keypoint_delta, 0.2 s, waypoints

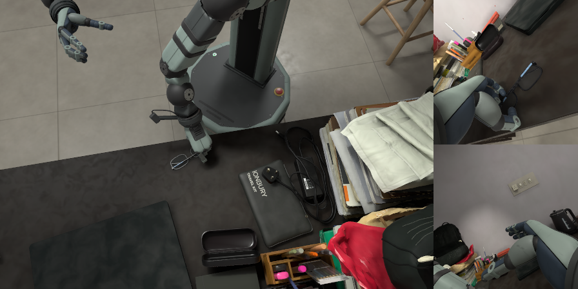R -261 616 491, 92 5 -40, -37 -30 -88, 81, tips 13 -10 103, 18 89 104, 3 90 105, -11 90 102. L -52 938 349, 0 100 0, -50 0 87, 18, tips 14 -17 91, 14 -59 92, 5 -37 56, -9 -34 51. Camera 937, 0 93 37, 100 0 0

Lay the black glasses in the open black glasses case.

R500500499500500501500500501 L501483497507499488492499514t500495499i501507498m500500498r500500498
